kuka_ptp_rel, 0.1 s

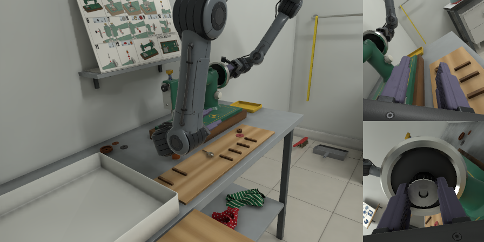R joints 43 37 -109 68 27 58 -75, 391 -64 198, -2 100 0, 64 1 -77, 39. L joints 2 51 -85 50 61 93 -156, 153 328 145, 1 -100 0, -72 -1 -69, 38. Torso joints 611. Base. Camera -327 950 449, 66 -66 -36, -72 -69 -7

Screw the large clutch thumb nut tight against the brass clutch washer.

R: PTP_REL {A1 -1.15, A2 0.37, A3 2.79, A4 0.25, A5 -3.86, A6 0.66, A7 7.93}
R: GRIP(32.7)
